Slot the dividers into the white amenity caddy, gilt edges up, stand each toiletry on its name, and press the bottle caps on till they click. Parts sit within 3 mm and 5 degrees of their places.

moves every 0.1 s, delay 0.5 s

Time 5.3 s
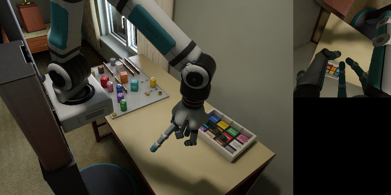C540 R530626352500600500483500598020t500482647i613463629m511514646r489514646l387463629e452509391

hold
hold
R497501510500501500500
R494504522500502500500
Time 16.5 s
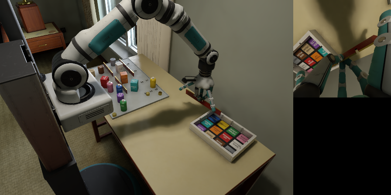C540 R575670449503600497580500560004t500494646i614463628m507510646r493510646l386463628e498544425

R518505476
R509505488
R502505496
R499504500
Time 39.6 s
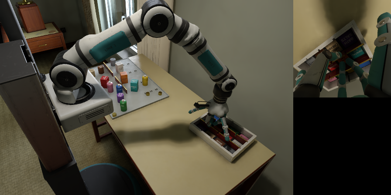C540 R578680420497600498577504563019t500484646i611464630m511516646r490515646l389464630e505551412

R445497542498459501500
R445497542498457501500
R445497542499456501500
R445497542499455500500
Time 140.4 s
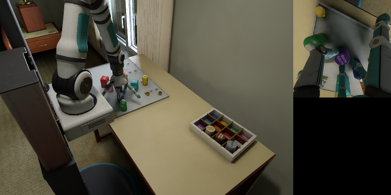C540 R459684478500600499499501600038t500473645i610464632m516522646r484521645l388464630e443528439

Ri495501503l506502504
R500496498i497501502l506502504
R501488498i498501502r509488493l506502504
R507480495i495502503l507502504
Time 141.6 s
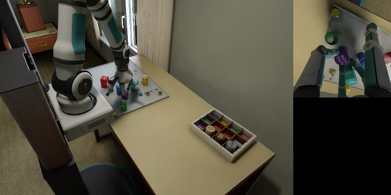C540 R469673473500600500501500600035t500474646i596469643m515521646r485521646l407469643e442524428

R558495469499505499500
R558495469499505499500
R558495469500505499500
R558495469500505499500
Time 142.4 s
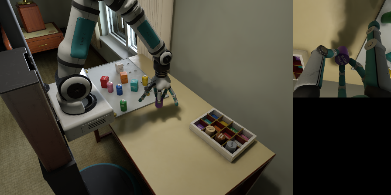C540 R518667448499600501514500599035t500474646i598468641m515521646r485520646l410471645e458526419

R553497471500503499500
R544499476500502499500
R532501483
R519503490499501500500
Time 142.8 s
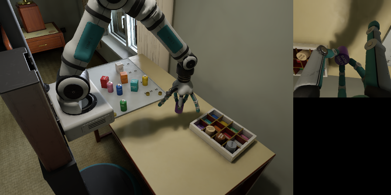C540 R544665436500600501521499598035t500474646i598468641m515521646r485521646l410471645e471531415

R508505495
R501505499
R499503500500500499500
hold
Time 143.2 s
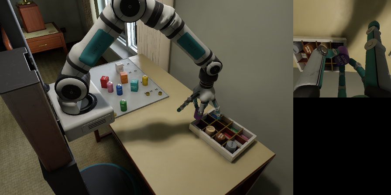C540 R565664425500600501525499597035t500474646i598468641m515521646r485520646l410471645e484539412

hold
hold
hold
hold
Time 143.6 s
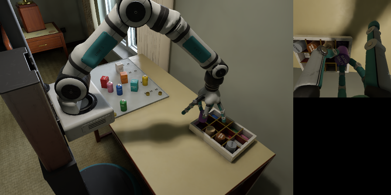C540 R569666423499600500526500597035t500474646i598468641m515521646r485521646l410471645e488542411

R498499501
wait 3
R499507499m492488494r508487492
R498516499
R498522499
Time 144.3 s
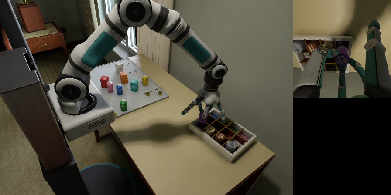C540 R568667423500600500526500597035t500474646i598468641m515521646r485521646l410471645e488542411

R499523500
R499520500
R499515500
R499510499
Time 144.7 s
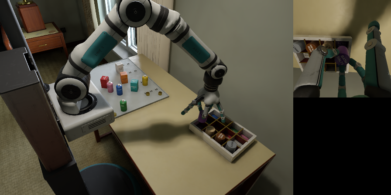C540 R568669423500600500526500597035t500474646i598468641m515521646r485520646l410471645e489544411

R499506499
hold
R499500500
hold
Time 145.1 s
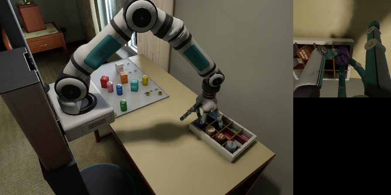C540 R568678423500600500526500597035t500474646i598468641m515521646r485520646l410471645e493547412

hold
R499501500
R499502500
R500502499
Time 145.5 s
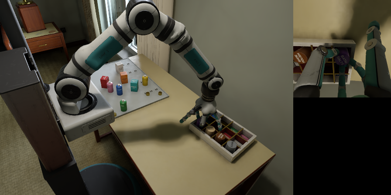C540 R568681423500600500526500597035t500474646i598468641m515521646r485520646l410471645e494549412

R500502499
hold
hold
Rt500513494i501500499m493491495r506490495
R499500500t500504499i501500500m498497499r502497499
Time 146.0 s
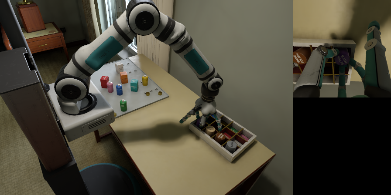C540 R568682423500600500526500597035t500474646i598468641m515521646r485520646l410471645e495549412

Rt500499500m501500500r500501500
hold
R498500499i501500500m500501500r500501500
R498498499t500500499i499500501m500501500r499501500
R499491500t500497500i499500500m501503500r498502500
R497485501t500493500i504499497m505507500r495506500l492498496
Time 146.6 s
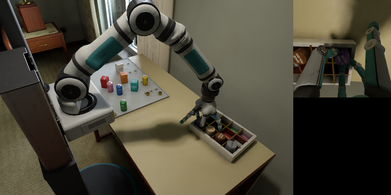C540 R568682423500600500526500597037t500473647i598468642m516521647r485521646l410471645e495550412

R485482508500501500500t500493500i508498494l487496492
R472482517500502500500t500496500i511497492m503504500l484495490
R459486526500503500500i509497492l487496491
R450490531500503500500i507497493l489496492
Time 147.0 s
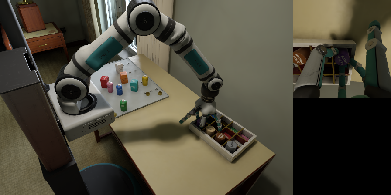C540 R568682423500600500526500597040t500471646i598468641m517523647r484523646l410471645e495549412

R445493533500504500500l493498494
R445494534501505500500i502499498
R445496534501505501500l498499498
R446497533500505501500l498499498
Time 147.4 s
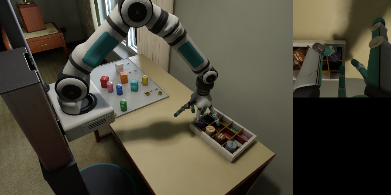C540 R560675428500600500528500596054t500465646i606466635m521529647r479528646l396467637e489543413

R446497533500505501500
R446496533501505501500
R446496533501506500500
R445496533500506501500
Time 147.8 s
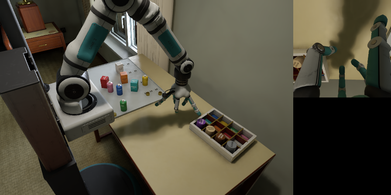C540 R537672443501600500534499594054t500465646i607465634m521529647r479528646l389464631e475534419

R445497534501506501500
R446497534501506501500
R447496533501505501500
R447496533501505501500
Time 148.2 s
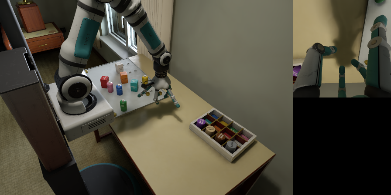C540 R510671459501600500543500591054t500465646i607465634m521529647r479528646l387463629e459527424

R446496534501505501500
R446497534500505501500
R446497534500505501500
R446497533501504501500
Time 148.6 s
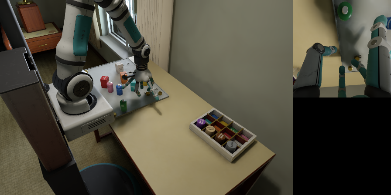C540 R489670472501600500550500587054t500465646i607465634m521529647r479528646l387463629e451525426

R448498532501504501500
R453499530501503501500
R463501524501502501500
R475503516
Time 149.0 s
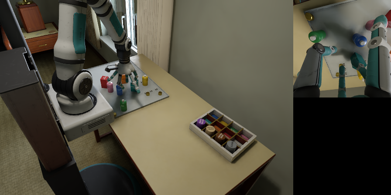C540 R466669487501600499556500583054t500465646i607465634m521529647r479528646l387463629e442524430

R488505508
R497506503
R500504500
R500502499
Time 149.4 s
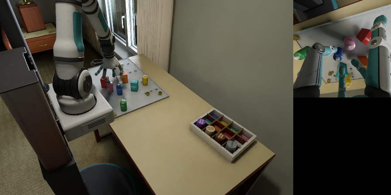C540 R444668500501600500560499580054t500465646i607465634m521529647r479528646l387463629e434526436

hold
hold
hold
hold
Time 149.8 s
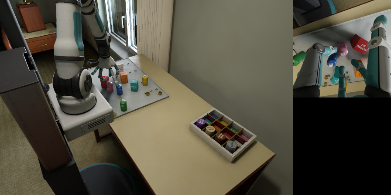C540 R439671503501600500561500579054t500465646i607465634m521529647r479528646l387463629e432527440

hold
R501499499
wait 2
R500500498
hold
R500501499t500501500i506498495m499498499r501500500
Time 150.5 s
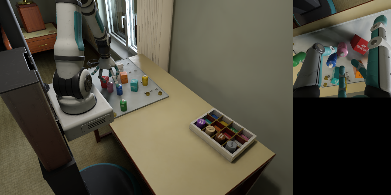C540 R439671503500600500561500579054t500465646i607465634m521529647r479528646l387463629e433528441

R500509500t500505500m497495499r503497500
R500518500500500501500t500508500m495493500r505494500
R500520500t500510500m493491500r506491500
R501518499m496495500
R500512498t500505498i501500499m498497498r502497498l501500501
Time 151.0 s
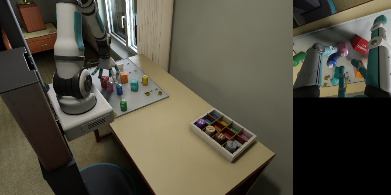C540 R439671503500600500561500579054t500465646i607465634m521529647r479528646l387463629e433528441

R500507498t500507497i499501501m497495498r503496498l503501503
R500503498i497501503m496494497l505502504
Rt500507497i497501503r504495498l505502504
R500501499t500508497i497501502m495493497l504501503
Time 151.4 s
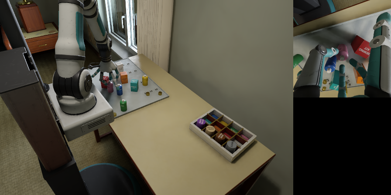C540 R439678503499600500561500579040t500472646i611464631m517523647r483523646l387463629e433531446

Rt500509496i497501502r505494497l506502505
Rt500510496i498501501m494492496l506502505
Rm494491496r506493497l506502504
Rt500511495i502499499m494491495r506493496l504501503
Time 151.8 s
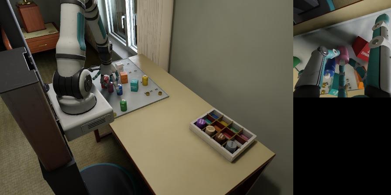C540 R439681503499600500561500579033t500476646i609465633m515520646r485520646l390464632e434532449

R500498499t500512495i502499498m493490495r507492496l503501502e500498502
R500493499t500513494i502499499l504501503e500493502
R500486499t500514493i499500500m492489494r507491495l503501502e500486502
R500479498i496501503m492488493r508490494l503501501e500481500
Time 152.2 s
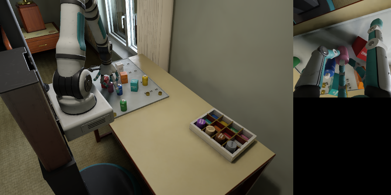C540 R439681503499600500561500579033t500476646i602467639m514520646r485520645l396466637e434532449

R500474498t500515492i495502503m491487493r508489494e499477497
R500473499i495502503l503501501e499477497
R500475499i498501501m491488493l505502503e499478498
R500477499i496501502l506502503e500480500
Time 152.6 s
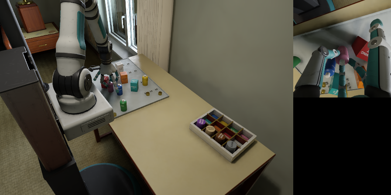C540 R439680503499600500561500579032t500476646i602467638m515520646r486520646l401468640e434531449

R500478499e500480501
R500478499e500480501
R500480498i497501502e500480502
R500479498e500480502
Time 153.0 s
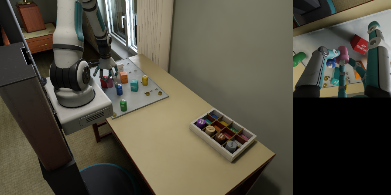C540 R439670503499600500561500579032t500477646i597469642m515520646r486520646l405469642e434522448

R500479499e500480502
R500478499e500480501
R500477499e500479500
R500477499e500479500
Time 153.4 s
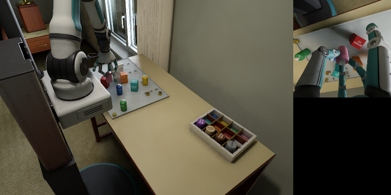C540 R439660503499600500561500579032t500477646i593469643m515520646r486520646l410471645e434510448

R500479499e500480501
R500479498e500481501
R500480498e500481502
R500481499e500481504
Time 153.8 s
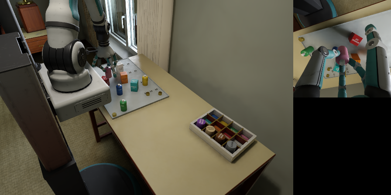C540 R439652503499600500561500579032t500477646i592470645m515520646r486520646l411471645e434503448

R500486499e500484506
R500491499e500491505
hold
hold
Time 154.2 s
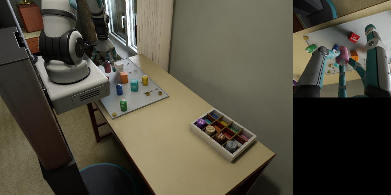C540 R439643503499600500561500579032t500477646i591470645m515520646r486520646l411471645e434494448

hold
hold
hold
B501497503
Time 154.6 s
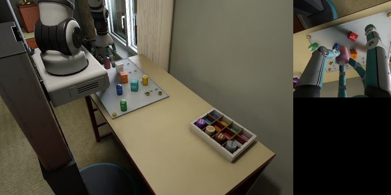C540 R439637503500600500561500579032t500477646i591470645m515520646r486520646l411471645e434487450

B506486512
B512473522
B515465528
B514467526
B509479517
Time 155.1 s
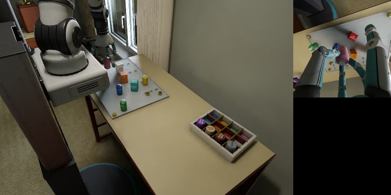C540 R439637503500600500561500580032t500477646i591470645m515520646r486520646l411471645e434487449

hold
hold
hold
hold
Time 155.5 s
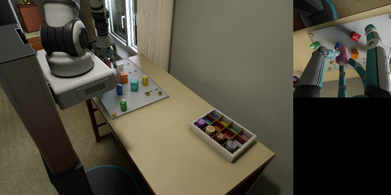C540 R442637498500600500556500583032t500477646i591470645m515520646r486520646l411471645e440487444

hold
hold
hold
hold
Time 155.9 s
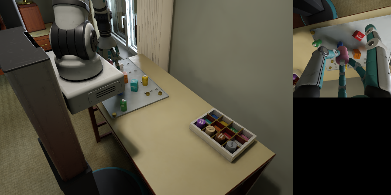C540 R444637496499600500554500584032t500477646i591470645m515520646r486520646l411471645e443487442

R509500494
R520501488
R532503482
R541504477
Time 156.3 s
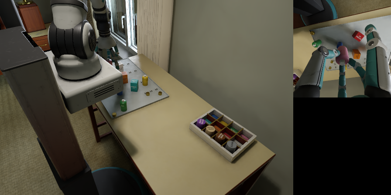C540 R444637496499600500554500584032t500477646i591470645m515520646r486520646l411471645e443487442

R550506472500501500500
R557506469
R559507467500501499500i501500499m490488492r508490494
R559507467500501499500
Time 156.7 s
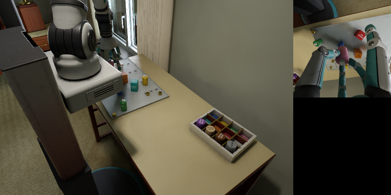C540 R448637494499600500554500584032t500477646i591470645m515520646r486520646l411471645e445487442

R560507467
R560507467500501499500i498501500
R560507467
R560507467499501499500
